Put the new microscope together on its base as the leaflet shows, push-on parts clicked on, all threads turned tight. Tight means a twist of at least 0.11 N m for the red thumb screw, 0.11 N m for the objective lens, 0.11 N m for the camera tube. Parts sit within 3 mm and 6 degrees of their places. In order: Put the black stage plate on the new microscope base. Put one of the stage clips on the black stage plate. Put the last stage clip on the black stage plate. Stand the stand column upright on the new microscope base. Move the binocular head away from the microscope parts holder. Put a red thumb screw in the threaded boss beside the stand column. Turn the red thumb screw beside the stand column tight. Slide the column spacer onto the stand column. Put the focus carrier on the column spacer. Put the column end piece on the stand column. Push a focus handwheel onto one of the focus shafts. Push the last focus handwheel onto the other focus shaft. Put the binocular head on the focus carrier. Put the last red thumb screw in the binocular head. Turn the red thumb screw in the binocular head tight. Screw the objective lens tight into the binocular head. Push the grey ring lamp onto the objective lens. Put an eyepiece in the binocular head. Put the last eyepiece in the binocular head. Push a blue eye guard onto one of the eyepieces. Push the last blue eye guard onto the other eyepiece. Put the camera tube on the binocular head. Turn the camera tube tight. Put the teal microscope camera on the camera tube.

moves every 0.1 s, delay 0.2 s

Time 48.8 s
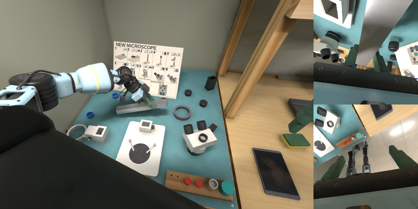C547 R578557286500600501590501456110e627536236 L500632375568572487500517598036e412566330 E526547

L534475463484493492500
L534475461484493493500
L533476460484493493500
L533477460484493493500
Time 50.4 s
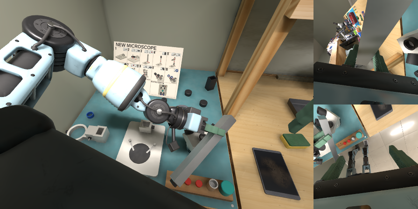C547 R579557286500600501590500456110e627536236 L551597312593537494474574562036e446527336 E526547

L512493473512487503500e558480479
L511494477514487503500
L514497480514488502500
L518500483513490500500
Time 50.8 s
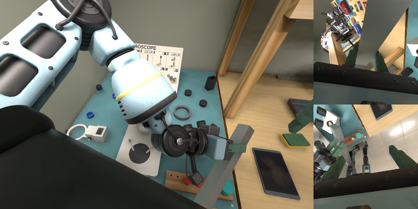C547 R578557286500600501590500456110e627536236 L557593299590539519459561567036e472517327 E526547

L523505487511491498500
L530511493509492497500e531538488
L533515498507493497500e517552499
L527515504503496498500e506546502
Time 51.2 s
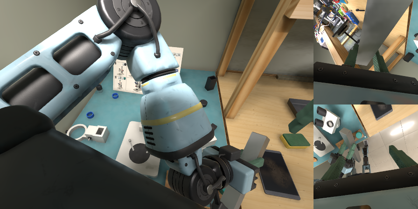C547 R578557286500600501590501456110e627536236 L568595292585532542448547571036e491526318 E526547

L518511505501498498500e500532503
L508504503e498515503
L502501501
hold
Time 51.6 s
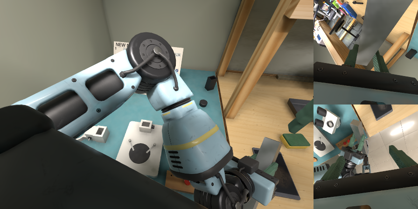C547 R578557286500600501590501456110e627536236 L576601293584528547446545571036e493540318 E526547

L500499501499500500500
L500499500e497504502
Le489519508
L499499500499500500500e483532512
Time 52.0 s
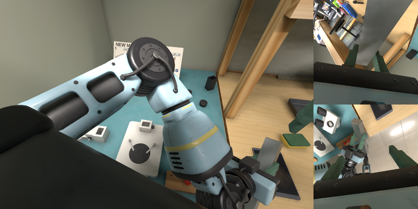C547 R578557285500600501590501456110e627536236 L576600293584528547446545571036e492541319 E526547

Le480538511
L500499500e480540508
Le481539504
Le481540500
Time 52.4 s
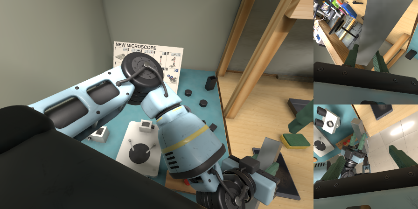C547 R578557285500600501590501456110e627536236 L576600293584528547445546570036e484556323 E526547

Le481540497
Le482539494
Le483539491
L500498500500500499500e484538488
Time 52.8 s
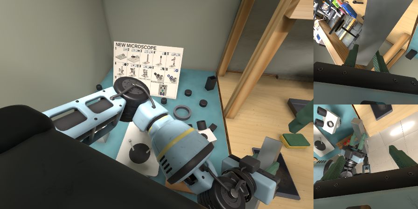C547 R578557286500600501590501456110e627536236 L576601293584529547445546570036e476574322 E526547

Le484537485
Le485536482
Le486535478
Le488534476
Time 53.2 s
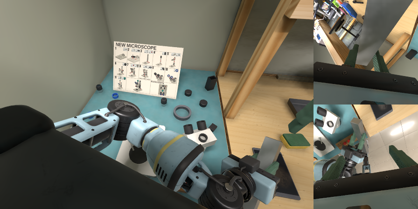C547 R578557286500600501590501456110e627536236 L576601294584528547446546570036e470590316 E526547

Le489532474
Le490531471
Le491528469
Le493526466
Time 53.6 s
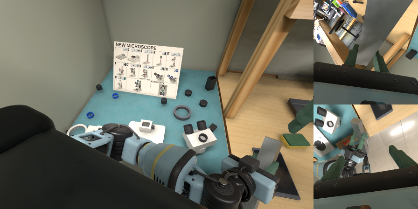C547 R578557286500600501590501456110e627536236 L576601294584528547445545570036e465604304 E526547

Le494524464
L499499500e495522463
Le497519461
L500499500e498515464
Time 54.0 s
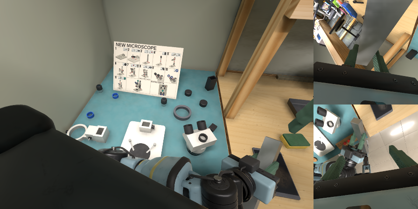C547 R579557286500600501590501456110e627536236 L576601294584528546446546571036e462614289 E526547

Le500508478
hold
hold
hold
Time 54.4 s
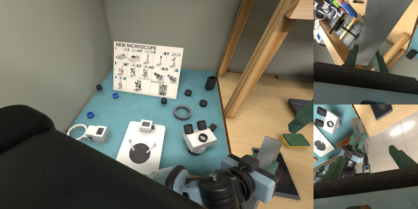C547 R579557286500600501590501456110e627536236 L576601294584528546446546570036e462618279 E526547

hold
B500501503
B500503513
B499507528
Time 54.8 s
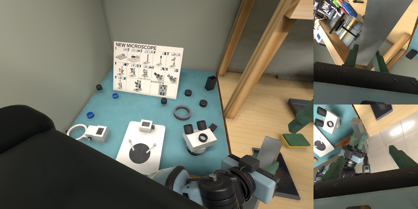C547 R578557286500600501590501456110e627536236 L576601294584528546446546570036e462618279 E526547

B498512544
B498516556
B498518564
B497518568
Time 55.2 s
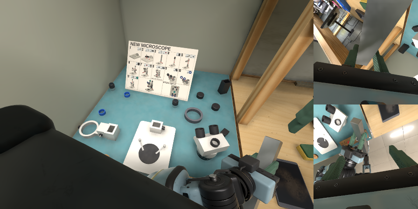C547 R578557286500600501590501456110e628536232 L576601294584528546446546570036e464618279 E526547

B497517567
B498516560
B498513550
B499510537
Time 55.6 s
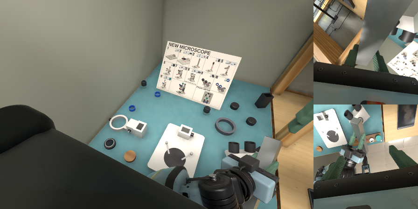C547 R579557286500600501590500456110e627536236 L576601294584528546446546571036e462618279 E526547

B500506521
B502502510
L501500499 B510500513
B522501528
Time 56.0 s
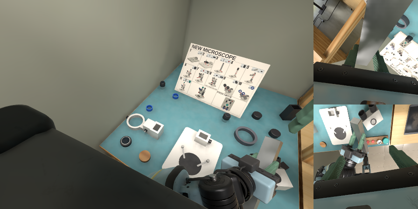C547 R579557286500600501590500456110e627536236 L577600293584528546446546571036e462618279 E526547

B533503545
B542504557
B549505565
B550506568
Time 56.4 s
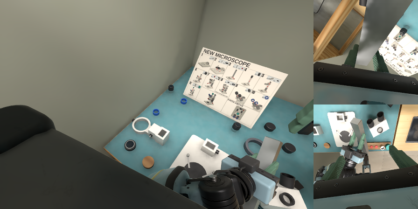C547 R578557286500600501590501456110e627536236 L576601294584528547446546570036e462618279 E526547

B549506567
B544505561
B537504551
B528503538
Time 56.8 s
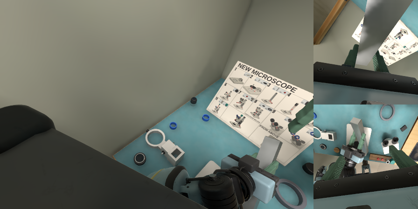C548 R578557286500600501590500456110e626536231 L576601293584528546446546570036e462618277 E526547

B516502522
hold
hold
hold
